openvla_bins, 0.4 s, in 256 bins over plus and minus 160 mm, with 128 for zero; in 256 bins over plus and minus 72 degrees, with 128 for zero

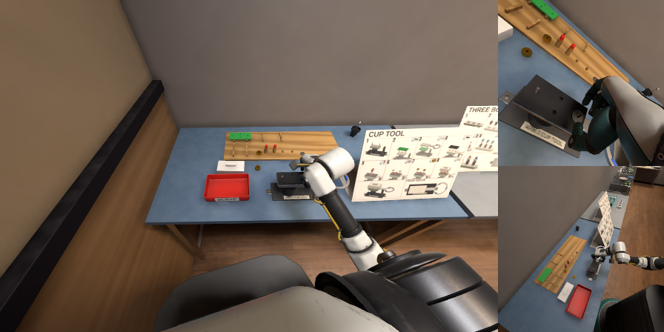R 215 39 678, 0 64 77, -2 -77 64, 19, tips 17 23 106, 17 71 108, 6 44 74, -10 40 66, -22 40 59. Base. Head -15 50. Camera 663, 0 -64 -77

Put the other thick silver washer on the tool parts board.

128 133 135 128 128 128 52 128 128 128 128 128 128 128 128 128 128 128 128 128 128 128 128 128 128 128 128
